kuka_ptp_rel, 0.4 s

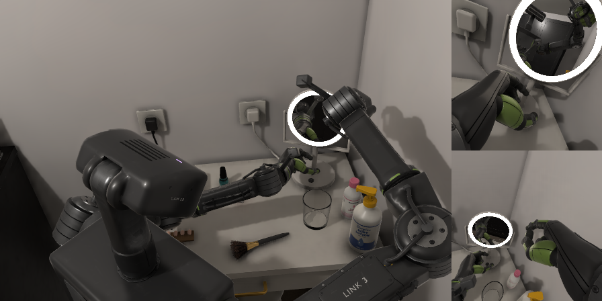R joints 115 27 -93 86 -106 60 -107, 611 -24 1130, 23 34 -91, 97 -1 24, 0, tips 33 78 94, 29 110 121, 5 40 64, -10 37 58, -22 37 55. L joints 45 15 -46 81 -15 -61 124, 701 96 869, 73 -44 -52, -57 -81 -11, 23, tips 15 -20 125, 15 -74 125, 6 -43 74, -10 -40 66, -21 -39 60. Torso joints 341. Camera -197 -438 1774, 55 55 -63, 66 -75 -7

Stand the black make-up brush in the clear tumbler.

R: PTP_REL {A1 0.69, A2 0.47, A3 0.58, A4 -0.30, A5 1.10, A6 0.69, A7 -1.18}
L: PTP_REL {A1 5.38, A2 7.43, A3 -7.96, A4 5.46, A5 7.18, A6 8.18, A7 -19.49}
L: GRIP(22.9)
SET_torso({t1 -0.9})
